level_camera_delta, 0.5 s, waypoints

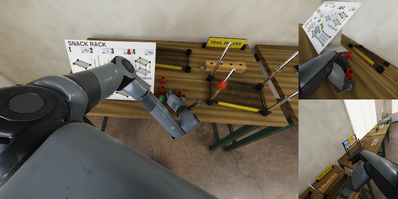R 500 232 135, -26 53 81, 95 0 30, 96, tips 17 -13 122, 29 106 123, 6 107 125, -18 107 121. L 165 621 421, 42 53 74, 87 1 -49, 43, tips 17 -18 124, 26 -77 125, 6 -77 125, -13 -40 67. Base. Camera 643, 0 85 53, 100 0 0

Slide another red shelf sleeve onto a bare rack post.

R500500500 L500500500500500500482t500490500i500510500m500510500r500500500 B500500500
